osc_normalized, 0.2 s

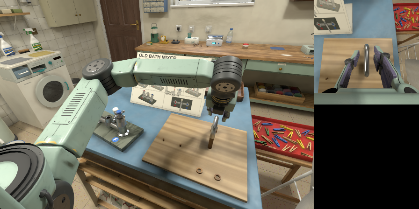R 735 -271 145, 53 -2 -85, -4 -100 0, 39. Base. Camera 216 -256 508, 76 35 -56, 40 -92 -4

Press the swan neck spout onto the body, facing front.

[0.004, 0.004, -0.085, 0.000, 0.000, 0.000, 0.34, 0.000, 0.000, 0.000]
